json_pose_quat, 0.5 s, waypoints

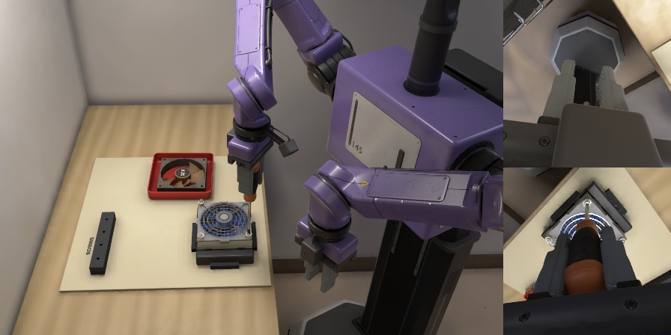R 378 -84 227, 0 1 -100, 86 51 0, 30. L 370 155 184, 0 0 -100, 24 -97 0, 26. Camera 793 625 948, -39 -66 -64, -87 49 2
{"right": {"position": [0.378, -0.084, 0.227], "rotation": [0.002, -0.493, -0.870, -0.003], "gripper": 0.030}, "left": {"position": [0.370, 0.155, 0.184], "rotation": [0.000, 0.993, 0.120, 0.001], "gripper": 0.026}}

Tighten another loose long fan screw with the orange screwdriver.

{"right": {"position": [0.379, -0.085, 0.225], "rotation": [0.005, -0.585, -0.811, -0.001], "gripper": 0.020}, "left": {"position": [0.371, 0.155, 0.183], "rotation": [0.000, 0.993, 0.121, 0.001]}}
